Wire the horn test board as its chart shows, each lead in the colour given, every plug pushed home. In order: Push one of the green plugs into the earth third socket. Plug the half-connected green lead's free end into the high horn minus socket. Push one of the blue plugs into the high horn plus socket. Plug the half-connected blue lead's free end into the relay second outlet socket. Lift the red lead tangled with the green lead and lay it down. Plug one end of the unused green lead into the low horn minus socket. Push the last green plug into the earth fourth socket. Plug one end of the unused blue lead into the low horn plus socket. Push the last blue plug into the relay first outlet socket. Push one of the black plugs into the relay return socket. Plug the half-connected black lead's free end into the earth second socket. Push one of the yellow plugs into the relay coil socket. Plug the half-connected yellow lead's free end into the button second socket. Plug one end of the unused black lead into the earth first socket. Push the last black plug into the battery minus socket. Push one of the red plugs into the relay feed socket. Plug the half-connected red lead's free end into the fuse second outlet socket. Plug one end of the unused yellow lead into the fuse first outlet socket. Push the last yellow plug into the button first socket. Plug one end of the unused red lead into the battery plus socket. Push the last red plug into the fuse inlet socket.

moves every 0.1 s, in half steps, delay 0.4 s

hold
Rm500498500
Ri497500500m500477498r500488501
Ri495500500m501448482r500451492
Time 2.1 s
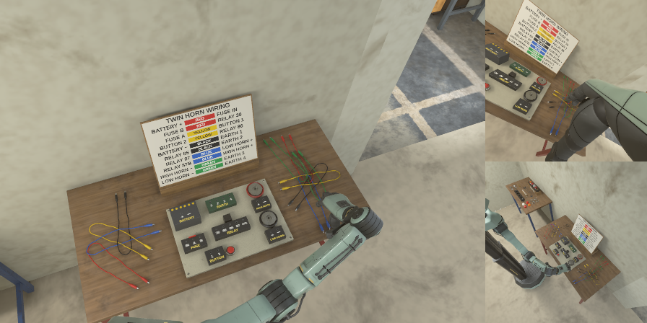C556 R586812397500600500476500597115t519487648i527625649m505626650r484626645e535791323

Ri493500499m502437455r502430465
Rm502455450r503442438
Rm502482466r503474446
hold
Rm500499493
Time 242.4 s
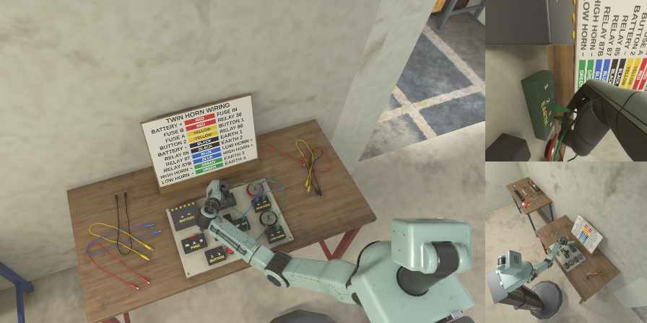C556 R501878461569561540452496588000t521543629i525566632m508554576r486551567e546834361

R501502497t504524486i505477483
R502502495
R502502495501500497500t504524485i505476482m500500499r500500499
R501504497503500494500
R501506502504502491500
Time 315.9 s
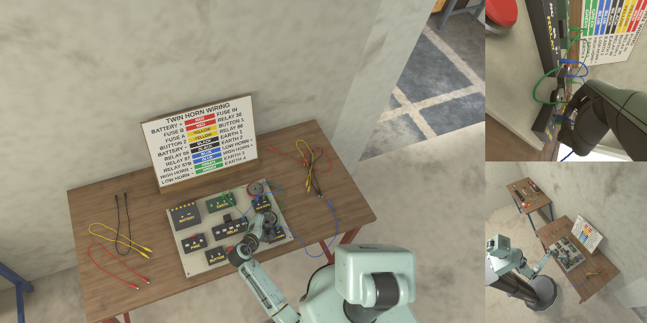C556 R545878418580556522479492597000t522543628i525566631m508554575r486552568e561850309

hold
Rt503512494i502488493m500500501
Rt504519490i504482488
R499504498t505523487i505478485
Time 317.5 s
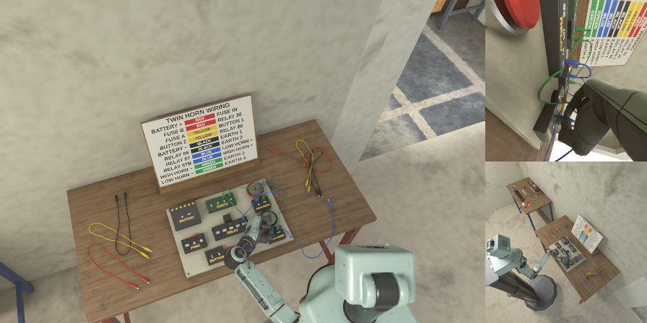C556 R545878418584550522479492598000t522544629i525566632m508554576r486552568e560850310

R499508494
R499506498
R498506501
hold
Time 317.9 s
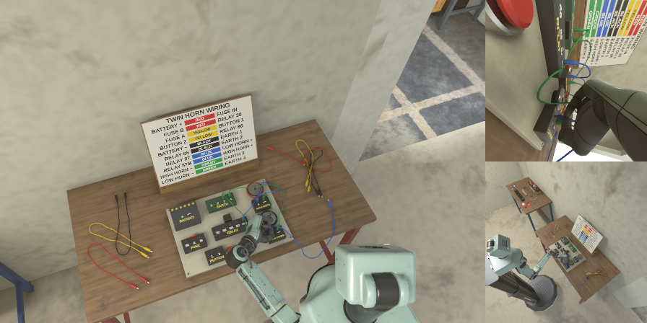C556 R545878418581554522479493597000t521544629i525566632m508554576r486552568e561850310

hold
R499506498
hold
hold
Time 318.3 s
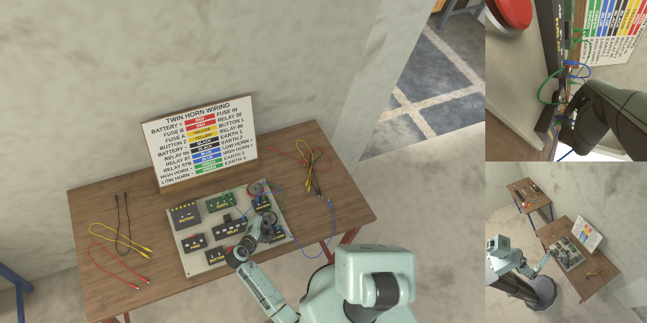C556 R545878418581554522479493597000t522544629i525566632m508554576r486552568e561850310

R497510499
R497514499
R498516496
R502518495
R503520496
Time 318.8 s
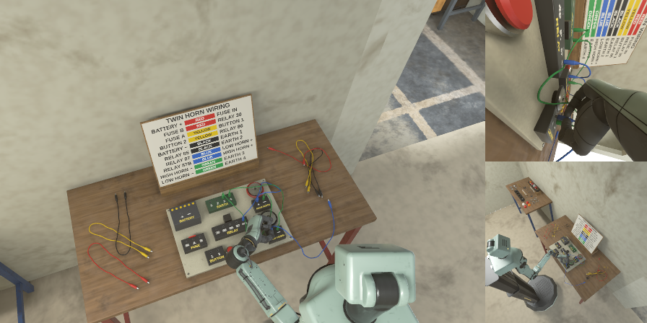C556 R545879418581554522479492597000t521544629i525566632m508554576r486552568e561850310

R504522498
R502522499
R497518499
R496518497
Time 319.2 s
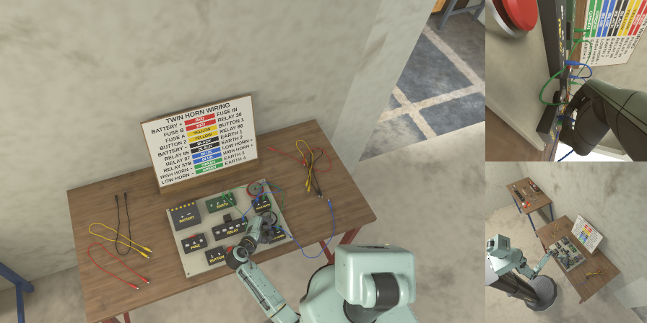C556 R545880418581554522479492597000t520545628i524566632m508554576r486552568e561850309

R497518495
hold
R500518496
hold
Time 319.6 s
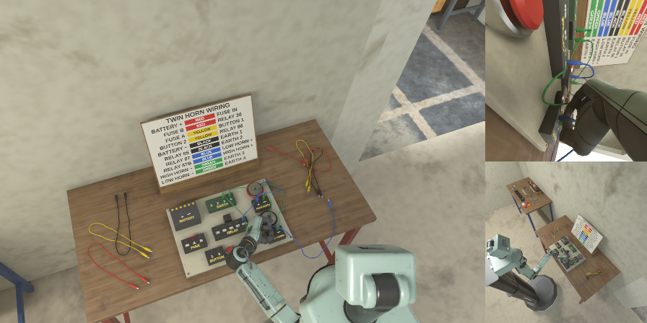C556 R545881418581554522479492597000t520545628i525567632m508554576r486552568e561850310

hold
R501508497
R500500500
R500498500
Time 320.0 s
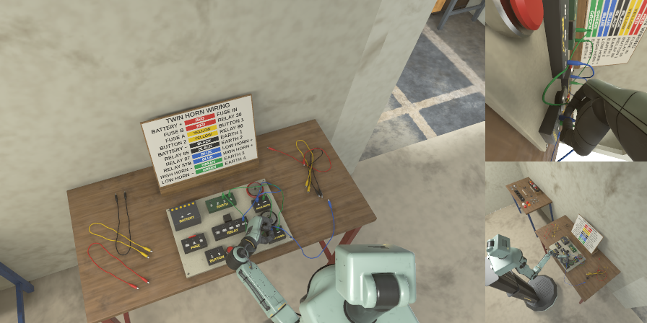C556 R545881418581554522479492597000t519545628i524567632m508554576r486552568e561850309

R499498498
R499498498t505522486m500500499
hold
hold
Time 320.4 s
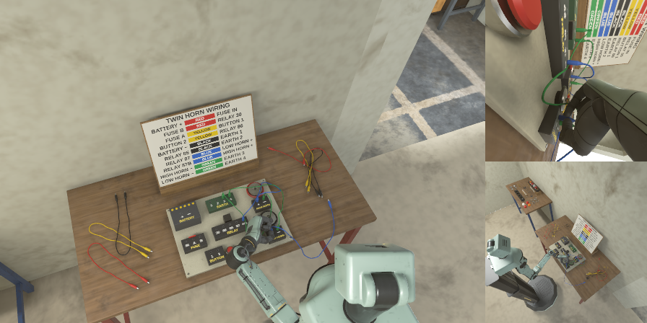C556 R545880418581554521479493597000t520544628i525566632m508554576r486552568e561850309

R499502498t502512494i502487493
R499504498t501500500i500499500m500500501
R499504498t500499500i500501500
hold
R502504499t500499500i500501500
Rt500498500
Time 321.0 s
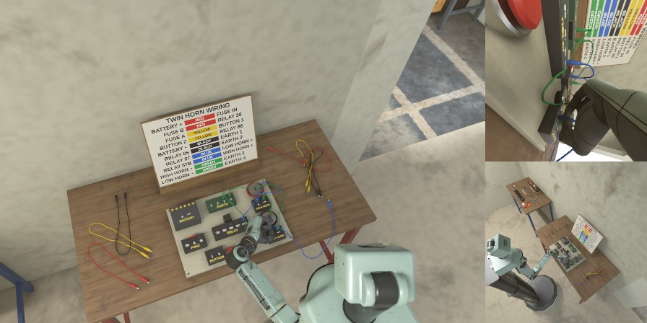C556 R545880418581554522479493597000t520544628i524566632m508554575r486552568e561850309

R499498498t501494500i500505499
R495492498t501492500i499510498m500499506r500498505
R487478498498500505500t501494500i499510498m500498509r500497508
R480464497498500513500t501498500i500504499m500498509r500497508
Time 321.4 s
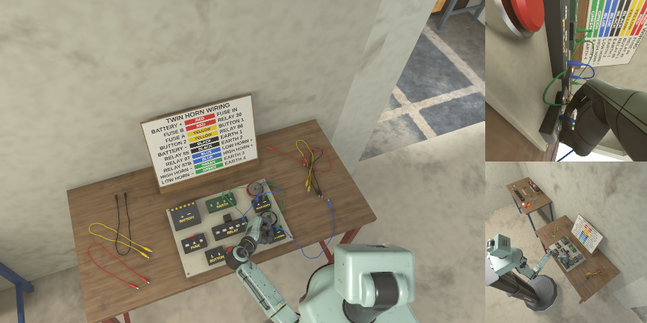C556 R545881418581554522479493597000t520543628i524569633m508554576r486552568e561850309

R478450496497498520500i500499500m500500506r500499506
R478444496494498523500m500500504r500500504
R485454497495498521500t500501500
R490468498498500514500
